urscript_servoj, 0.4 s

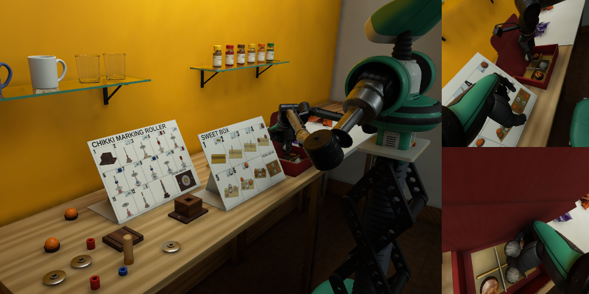R joints 28 22 -46 101 7 -95 90, 473 -100 88, -1 21 -98, 73 -67 -15, 22, tips 15 21 124, 15 71 125, 6 45 63, -10 43 56, -22 42 51. L joints 7 58 -23 131 58 -60 9, 360 135 173, -5 -14 -99, -77 64 -5, 38, tips 14 -10 124, 15 -83 125, 7 -43 74, -10 -40 66, -22 -39 60. Torso joints 402. Base. Camera -340 1447 660, 59 -74 -32, -78 -63 3
servoj([0.4917, 0.3882, -0.8067, 1.7586, 0.1196, -1.6652, 1.5628]) # right
rq_move(197) # right
set_thumb([0.015, 0.021, 0.124]) # right
set_index([0.015, 0.071, 0.125]) # right
set_middle([0.006, 0.045, 0.063]) # right
set_ring([-0.010, 0.043, 0.056]) # right
set_little([-0.022, 0.042, 0.051]) # right
servoj([0.1249, 1.0067, -0.4084, 2.2929, 1.0139, -1.0424, 0.1635]) # left
rq_move(154) # left
set_thumb([0.014, -0.010, 0.124]) # left
set_index([0.015, -0.083, 0.125]) # left
set_middle([0.007, -0.043, 0.074]) # left
set_ring([-0.010, -0.040, 0.066]) # left
set_little([-0.022, -0.039, 0.060]) # left
set_torso([0.402])
set_base([0.000, 0.000, 0.0000])

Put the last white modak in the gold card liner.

servoj([0.4619, 0.3797, -0.8496, 1.6491, 0.0891, -1.5269, 1.5967]) # right
rq_move(237) # right
set_thumb([0.016, 0.036, 0.121]) # right
set_index([0.017, 0.057, 0.122]) # right
set_middle([0.006, 0.044, 0.064]) # right
set_little([-0.021, 0.042, 0.051]) # right
servoj([0.1260, 1.0072, -0.4078, 2.2931, 1.0153, -1.0437, 0.1639]) # left
rq_move(153) # left
set_thumb([0.015, -0.010, 0.124]) # left
set_index([0.015, -0.084, 0.125]) # left
set_little([-0.021, -0.039, 0.060]) # left
set_base([0.000, 0.000, -0.0001])
